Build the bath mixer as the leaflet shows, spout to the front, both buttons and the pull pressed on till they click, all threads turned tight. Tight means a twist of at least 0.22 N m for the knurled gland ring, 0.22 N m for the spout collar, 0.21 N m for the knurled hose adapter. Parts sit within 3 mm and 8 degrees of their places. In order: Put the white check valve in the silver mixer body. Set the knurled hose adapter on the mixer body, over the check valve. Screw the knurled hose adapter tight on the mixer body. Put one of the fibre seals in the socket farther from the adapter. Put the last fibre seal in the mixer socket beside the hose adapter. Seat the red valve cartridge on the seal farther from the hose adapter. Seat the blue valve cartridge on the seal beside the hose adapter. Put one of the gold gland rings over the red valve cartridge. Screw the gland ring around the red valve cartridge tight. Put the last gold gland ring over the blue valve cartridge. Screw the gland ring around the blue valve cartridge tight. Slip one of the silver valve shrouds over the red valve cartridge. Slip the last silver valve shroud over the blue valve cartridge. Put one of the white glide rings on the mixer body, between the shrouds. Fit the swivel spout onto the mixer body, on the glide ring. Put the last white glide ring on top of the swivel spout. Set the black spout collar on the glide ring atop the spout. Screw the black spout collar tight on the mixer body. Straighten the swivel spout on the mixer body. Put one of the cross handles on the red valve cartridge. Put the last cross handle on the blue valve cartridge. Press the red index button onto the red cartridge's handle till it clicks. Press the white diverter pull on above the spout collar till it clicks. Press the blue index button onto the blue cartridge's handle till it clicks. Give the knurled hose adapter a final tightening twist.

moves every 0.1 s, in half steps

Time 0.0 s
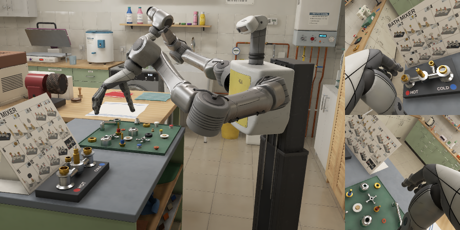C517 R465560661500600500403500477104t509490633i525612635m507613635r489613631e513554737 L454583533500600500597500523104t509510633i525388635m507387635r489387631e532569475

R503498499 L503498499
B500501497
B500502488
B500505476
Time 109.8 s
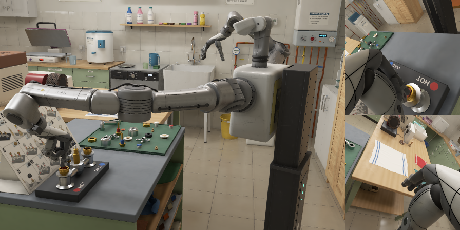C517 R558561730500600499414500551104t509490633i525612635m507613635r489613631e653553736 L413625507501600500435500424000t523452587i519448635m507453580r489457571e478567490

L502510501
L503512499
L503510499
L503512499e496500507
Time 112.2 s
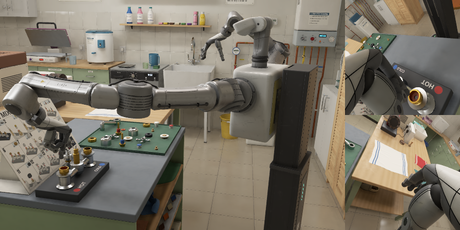C517 R558561730500600499414500551104t509490633i525612635m507613635r489613631e653553736 L412617508501600500435500424000t522452587i519450634m507453580r489457571e478563491

L503462499i500498501
L503476499
hold
hold
hold
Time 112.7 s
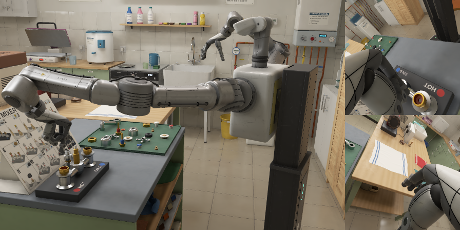C517 R558561730500600499414500551104t509490633i525612635m507613635r489613631e653553736 L413612508501600500435500424000t522452587i519449634m507453580r489457571e478562491

Lt500498506i499490503
Lt496508531i497475505
Lt490533546i497454503
Lt488553536i499456499
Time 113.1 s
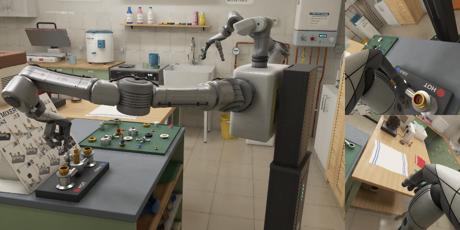C517 R558561730500600499414500551104t509490633i525612635m507613635r489613631e653553736 L413612508501600500435500424007t518461619i516423639m507453580r489457571e478562491

Lt491548515
Lt496525501i500483496
Lt499509498
Lt500504499
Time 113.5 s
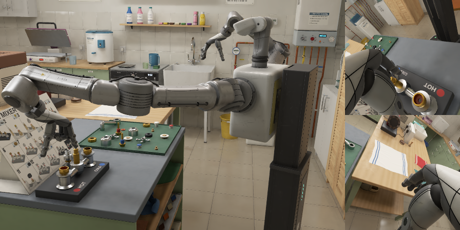C517 R558561730500600499414500551104t509490633i525612635m507613635r489613631e653553736 L412612508501600500435500424069t509507634i516391635m507453580r489457571e478562491

L502492501i500497499
L503470502
L505446508
L508438528
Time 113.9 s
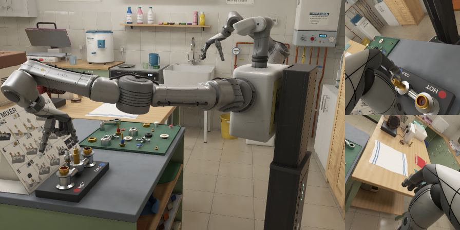C517 R557561730500600499414501551104t509490633i525612635m507613635r489613631e653553736 L413606508501600500435500424073t509510633i516389635m507453580r489457571e478560491

L511448556t501496501i500502501
L514478581t501493501i500505501e501486503
L516506596t502491501i500509501
L516520601t502490500i500510500
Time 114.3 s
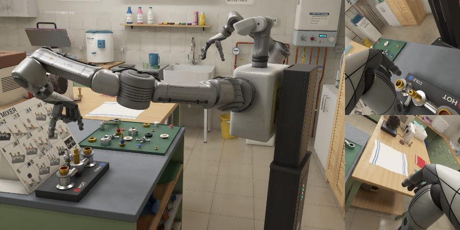C517 R558561730500600499414500551104t509490633i525612635m507613635r489613631e653553736 L415601524500600499435499424063t510503634i516395636m507453580r489457571e479557491

L515524603502500501500t502490500i500510500
L517526604t502491497i500509496
L517526604t502491494i500510493
L517524604t502491491i500510490e478514529
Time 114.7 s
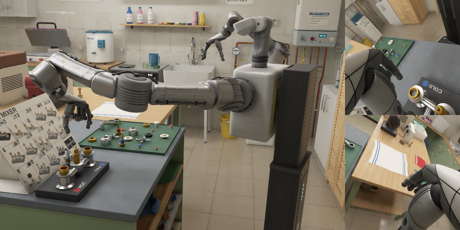C517 R558561730500600499414501551104t509490633i525612635m507613635r489613631e653553736 L418606544500600498435499424045t512492633i516408634m507453580r489457571e476560494

L517524604t502491491i500509492e478510533
L517526604t502490494i500509495
L517526604t502491497i500504498
L517526604t501493499i500503499
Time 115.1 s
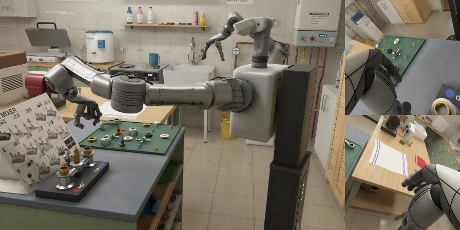C517 R558561730500600499414501551104t509490633i525612635m507613635r489613631e653553735 L421612569500600499435499424025t515478622i517421624m507453580r489457571e471563502

L515524603i501504500
L517524604t498506503i500504499m500500499
L517524604t499507501i500501500m500501500e473518561
L516524601t500503499i500501500m500501500
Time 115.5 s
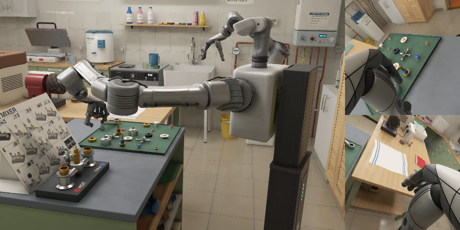C517 R558561730500600499414500551104t509490633i525612635m507613635r489613631e653553736 L424618591500600499435499424025t515480624i517424623m507453580r489457571e465567513

L516524601t501498498m500500501
L516524601t501496499m500499500
L516524601
L516526601t500497499i500503499m500500499r500500499e484518577
